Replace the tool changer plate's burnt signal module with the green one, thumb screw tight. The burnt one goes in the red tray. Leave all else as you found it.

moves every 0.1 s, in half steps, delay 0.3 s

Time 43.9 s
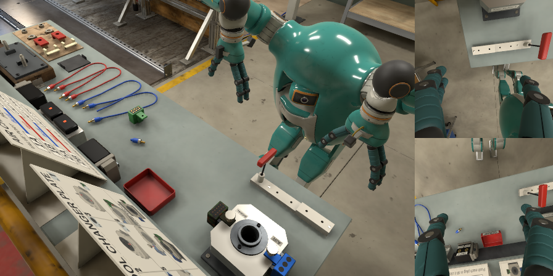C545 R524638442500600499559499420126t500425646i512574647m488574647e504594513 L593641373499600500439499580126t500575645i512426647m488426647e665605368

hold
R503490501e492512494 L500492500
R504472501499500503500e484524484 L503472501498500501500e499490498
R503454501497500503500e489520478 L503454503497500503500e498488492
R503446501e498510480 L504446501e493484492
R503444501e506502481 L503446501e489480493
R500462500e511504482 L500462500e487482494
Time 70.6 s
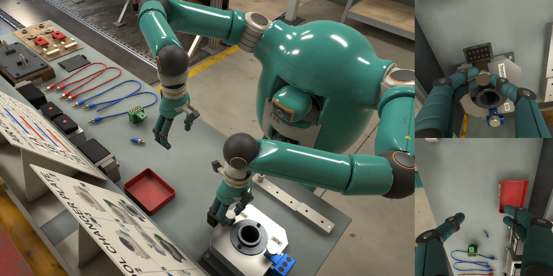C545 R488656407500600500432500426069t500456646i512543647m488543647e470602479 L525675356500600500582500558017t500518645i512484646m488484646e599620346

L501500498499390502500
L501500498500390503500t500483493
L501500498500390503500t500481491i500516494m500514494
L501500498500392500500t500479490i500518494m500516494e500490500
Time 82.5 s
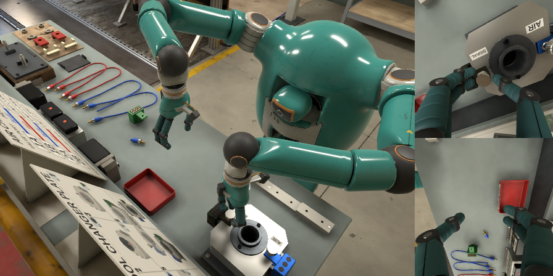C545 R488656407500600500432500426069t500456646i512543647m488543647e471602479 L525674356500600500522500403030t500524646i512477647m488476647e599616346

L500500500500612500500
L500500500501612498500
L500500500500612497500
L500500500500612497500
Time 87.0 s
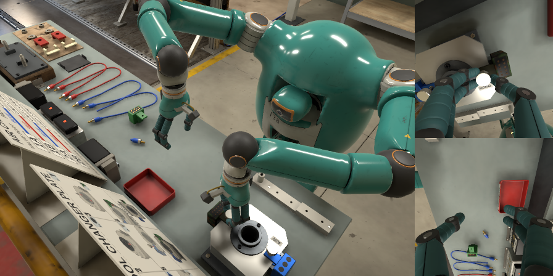C545 R488656407500600500432500426069t500456646i512543647m488543647e471602479 L525674357500600500449500586016t500518645i512485647m488485646e599619346

L503500500499392502500
L503500500499392502500
L503500500500392500500
L502500501500390500500
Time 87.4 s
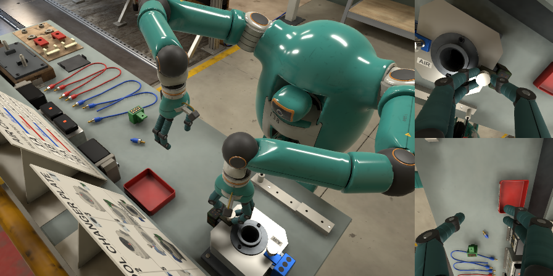C545 R488656407500600500432500426069t500456646i512543647m488543647e471602479 L524674356500600500402500522016t500518645i512485647m488485646e599618346

L503500503499392502500
L502500501499390502500
L502500501500392503500
L502500501502392501500e502490501
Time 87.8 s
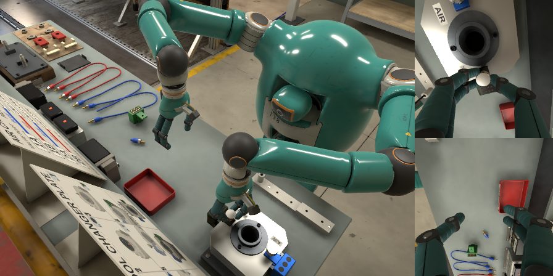C545 R488656407500600500432500426069t500456646i512543647m488543647e471602479 L525674356500600500417500444016t500518645i512485647m488485646e599618346

L502500501500392500500
L502500501500390500500
L502500501499390502500
L502500501499392502500
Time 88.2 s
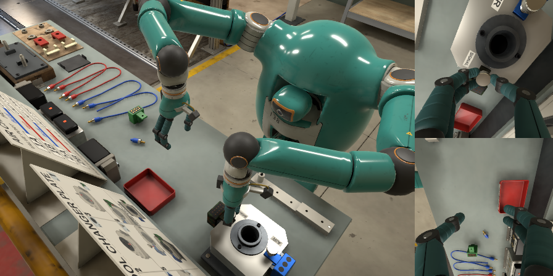C545 R488656407500600500432500426069t500456646i512543647m488543647e471602479 L525674356500600500483500402016t500518645i512485647m488485646e599617346

L500500500499392502500
L500498500500398503500
L500498500502436501500
L500500500500476500500
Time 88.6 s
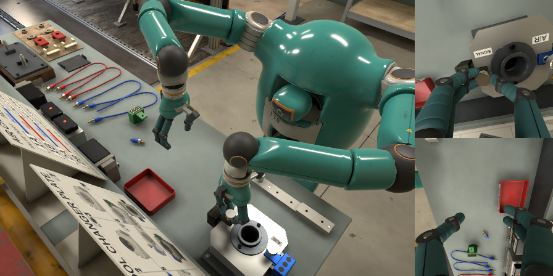C545 R488656407500600500432500426069t500456646i512543647m488543647e471602479 L525674356500600500560500420016t500518645i512485647m488485646e599616347

hold
hold
L500498500
L500494500
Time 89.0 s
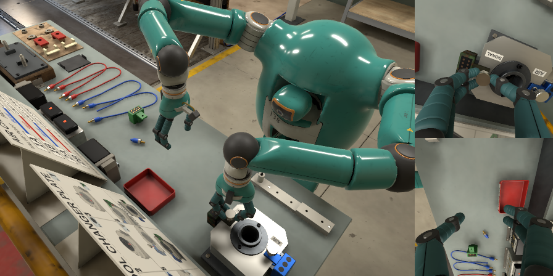C545 R488656407500600500432500426069t500456646i512543647m488543647e471602479 L525674356500600500590500457016t500518645i512485647m488485646e599615347

L500490500
L500488500
L500488500
hold
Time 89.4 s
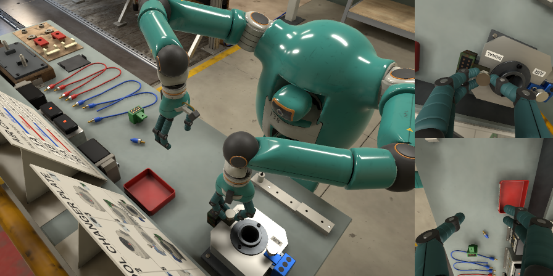C545 R488656407500600500432500426069t500456646i512543647m488543647e471601479 L525674356500600500590500457016t500518645i512485647m488485646e599615347

hold
hold
L500484500
L500468500
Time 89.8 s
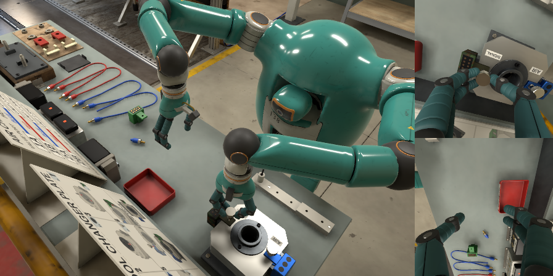C545 R488656407500600500432500426069t500456646i512543647m488543647e471601479 L525672356500600500590500457016t500518645i512485647m488485646e599614347

L500450500
L504440501
L525436508500508500500
R503500497 L552440515500516500500
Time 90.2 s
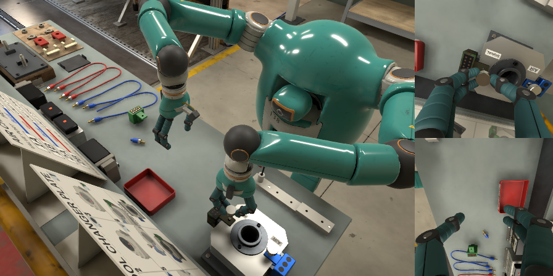C545 R488656407500600500432500426069t500456646i512543647m488543647e471601479 L525668356500600500590500457016t500518645i512485647m488485646e599612347

R513502482 L579462521500522500500
R526504462 L597484524501526498500
R540508440 L606498526501530498500
R551510423 L603500526501530498500
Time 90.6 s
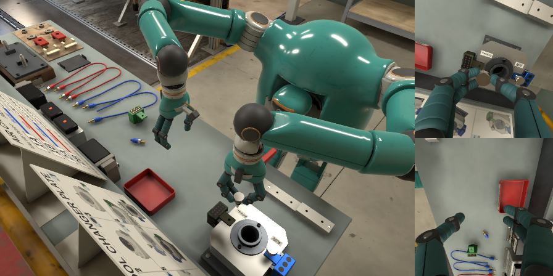C545 R488656407500600500432500426069t500456646i512543647m488543647e471602479 L530655358500600500588500452016t500518645i512485647m488485646e604606346

R556512414 L598498527501528498500
R559510411 L592498525501526498500
R559510411e550502409 L571500521501520498500
R559512411 L551500514501514498500
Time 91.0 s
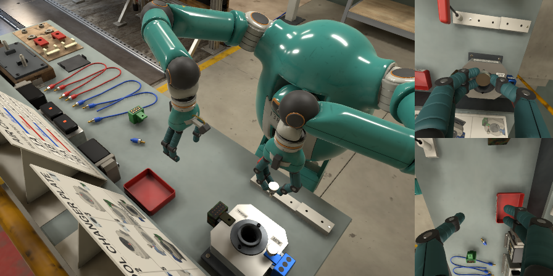C545 R496658395500600500432500426069t500456646i512543647m488543647e474603466 L552653363499600499576500435016t500518645i512485647m488485646e623604340

R556514414 L526500509503508497500
R551516423
R535530446 L500500500
R520546470
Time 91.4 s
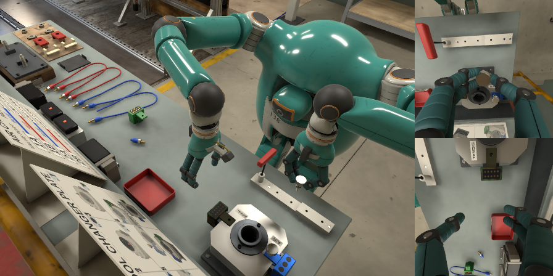C545 R509660375500600500432500426069t500456646i512543647m488543647e485604446 L568653368499600499565500424016t500518645i512485647m488485646e637604339

R509550489
R501542498
R500524500
R500510500
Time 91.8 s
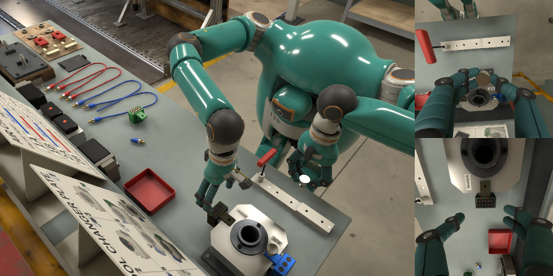C545 R517667363500600500432500426069t500456646i512543647m488543647e494609434 L569653368500600500564500423016t500518645i512485647m488485646e637604339

hold
hold
R498510496500502500500t500502500i500497500m500497500
R499520492500504500500t500507500i500495500m500495500
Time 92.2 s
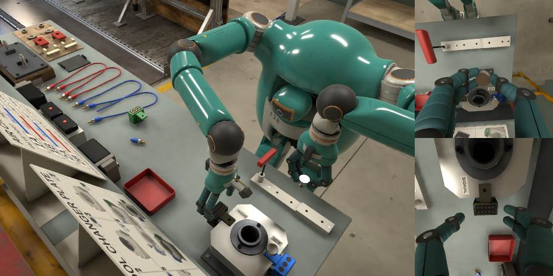C545 R517672363500600500432500426069t500456646i512543647m488543647e494612434 L569653368500600500564500423016t500518645i512485647m488485646e637604339

R501526493t500502500i500498500m500498500e506508492
R501528498e503506497
R500526500e500510497
R500526500
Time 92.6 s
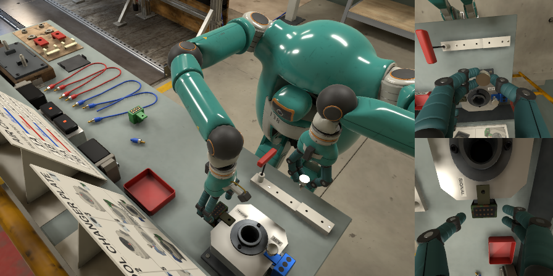C545 R517675362500600500431500428063t500460646i512540647m488540647e495614433 L569653368500600500564500423016t500518645i512485647m488485646e637604339

R500516500
hold
hold
hold
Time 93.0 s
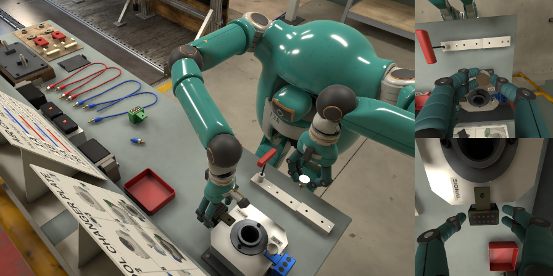C545 R517681362500600500431500428064t500459646i512540647m488540647e495616432 L569653368500600500564500423016t500518645i512485647m488485646e637604339

Rt500504500i500496500m500496500
Rt500505500i500495500m500495500
Rt500505500i500495500m500495500
Rt500505500i500495500m500495500
Rt500505500i500495500m500495500
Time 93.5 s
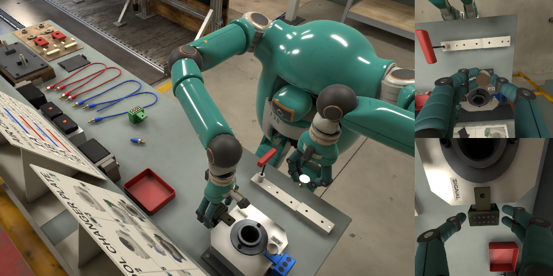C545 R517681361500600500431500428063t500460646i512540647m488540647e495616432 L569653368500600500564500423016t500518645i512485647m488485646e637604339

Rt500505500i500495500m500495500
Rt500501500i500495500m500495500
Rt500506499i500496499m500496499
Rt500517495i500488497m500488497
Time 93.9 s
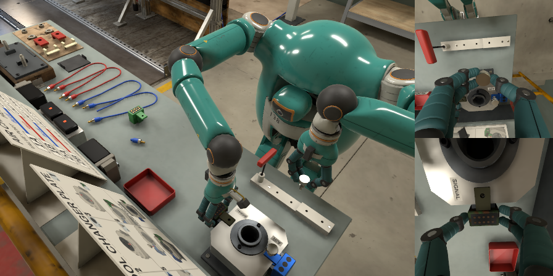C545 R517681362500600500431500428051t500466646i512534647m488534647e495616432 L569653368500600500564500423016t500518645i512485647m488485646e637604339

Rt500527491i500481495m500481495
R502498501t500528490i500480494m500480494
R500484500t500528490i500478494m500478494
R500468500
R500458500t500527491
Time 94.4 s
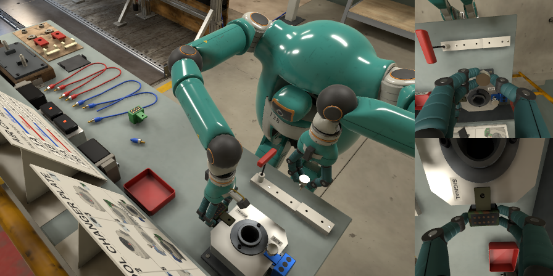C545 R517681362500600500431500428046t500468645i512532646m488532646e495616432 L569653368500600500564500423016t500518645i512485647m488485646e637604339

R500456500
R497452500
R492452504
R462466520
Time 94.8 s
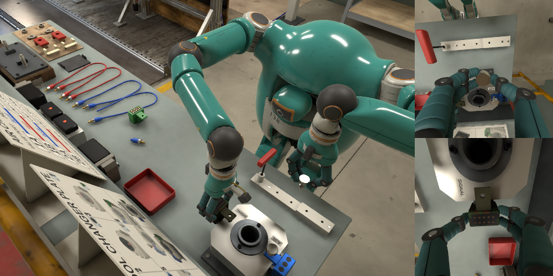C545 R517674362500600500431500428046t500469645i512531646m488531646e495613433 L569653368500600500564500423016t500518645i512485647m488485646e637604339

R428482539e457486545
R406494549e447492557
R404498553e450496560
R404502553
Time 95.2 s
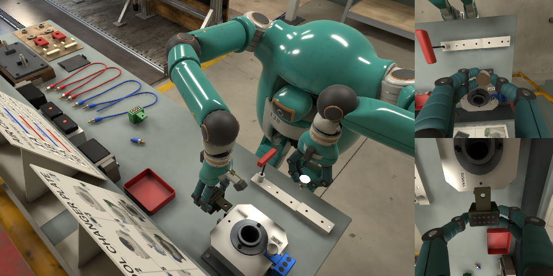C545 R512666364500600500431500428046t500469645i512531646m488531646e493609435 L569653368500600500564500423016t500518645i512485647m488485646e637604339

R404498550 L500498500
R405500551
R404500553502500501500
R406502549
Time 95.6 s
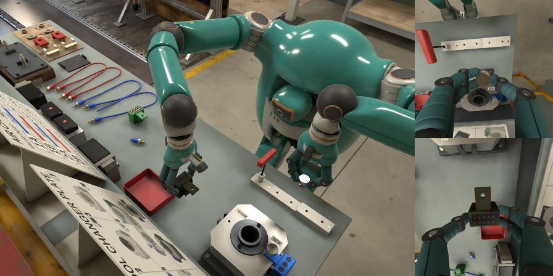C545 R491665376500600499431500428046t500469645i512531646m488531646e482608449 L569653368500600500564500423016t500518645i512485647m488485646e637604339

R416510544e480502543
R443530531e485508527
R467550517
R489554507
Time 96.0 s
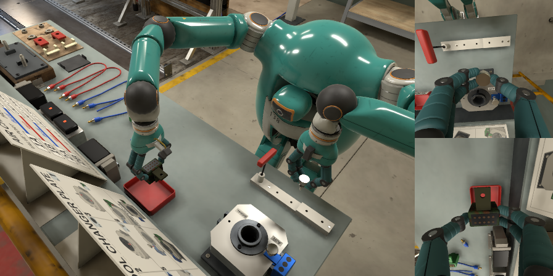C545 R471666387500600500431500428046t500469645i512531646m488531646e475610460 L569653368500600500564500423016t500518645i512485647m488485646e637604339

R497542500
R501524498
hold
hold
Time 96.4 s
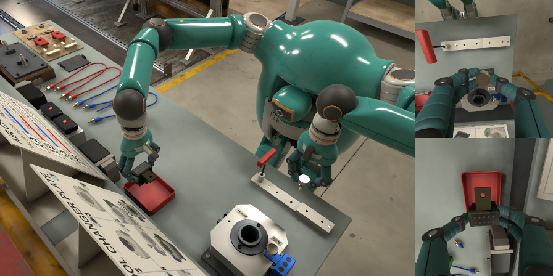C545 R464676390500600500431500427046t500469645i512531646m488531646e472613464 L569653368500600500564500423016t500518645i512485647m488485646e637604339

hold
R502518504
R504534508
R502542507
R502538501
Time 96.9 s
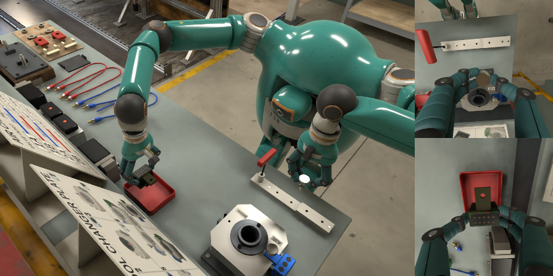C545 R464678390499600500431500428046t500469645i512531646m488531646e472615464 L569653368500600500564500423016t500518645i512485647m488485646e637604339

R501534498
R500524500
R500518500
R500512500
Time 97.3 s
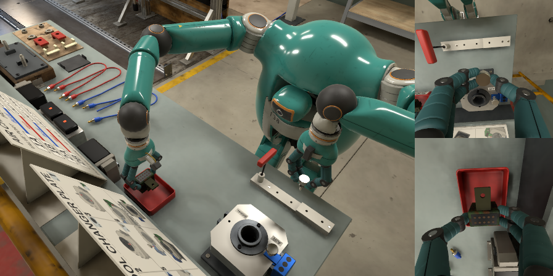C545 R465686391499600500431500427046t500469645i512531646m488531646e472619465 L569653368500600500564500423016t500518645i512485647m488485646e637604339

R500506500
hold
hold
hold
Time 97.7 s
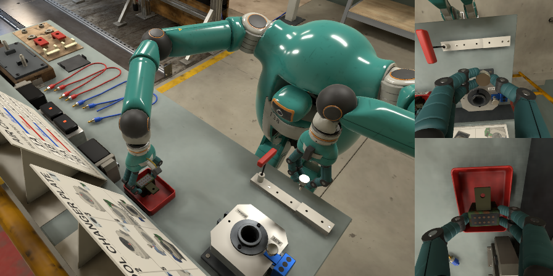C545 R465690391499600500431500428046t500469645i512531646m488531646e472621464 L569653368500600500564500423016t500518645i512485647m488485646e637604339

Rt500521494i500483496m500483496
Rt500507499i500494499m500494499
R500502500t500499500i500501500m500501500
Rt500498500i500502500m500502500
Rt500497500i500503500m500503500
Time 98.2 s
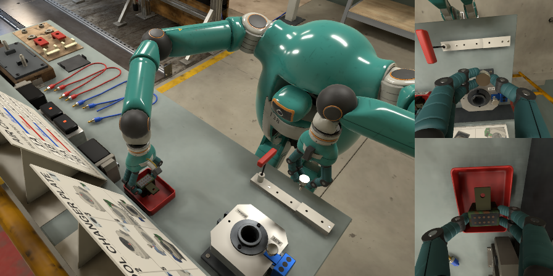C545 R465690391499600500431500428046t500468645i512532646m488532646e472621464 L569653368500600500564500423016t500518645i512485647m488485646e637604339

Rt500497500i500504500m500504500
Rt500492500i500508500m500508500
hold
hold
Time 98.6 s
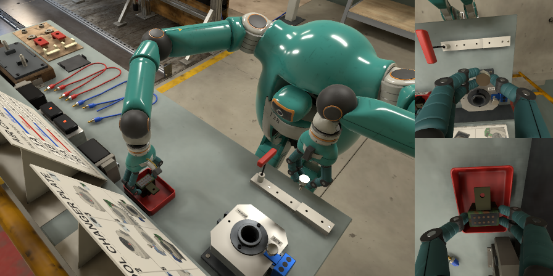C545 R465691391499600500431500428051t500465645i512534647m488534646e472621464 L569653368500600500564500423016t500518645i512485647m488485646e637604339

hold
R500496500
R500480500
R500456500e500472503
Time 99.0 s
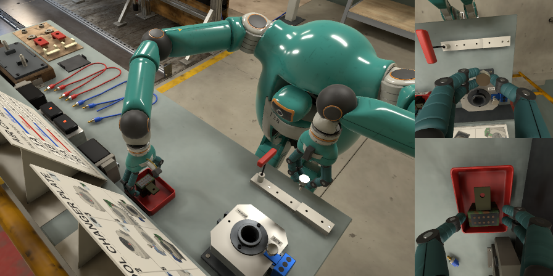C545 R465691391499600500431500428065t500458645i512541647m488541647e472621464 L569653368500600500564500423016t500518645i512485647m488485646e637604339

R500430500e502460504
R499414504e502456507
R494408516
R490416536
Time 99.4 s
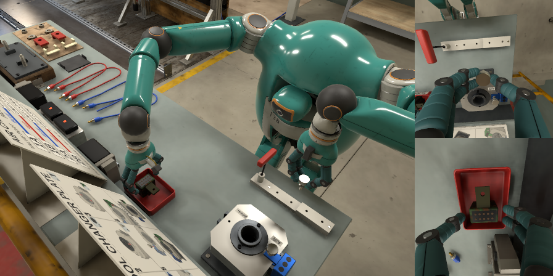C545 R465686391499600500431500427067t500458645i512541647m488541646e472618465 L569653368500600500564500423016t500518645i512485647m488485646e637604339

R484444565
R480476590
R478496604
R479498603
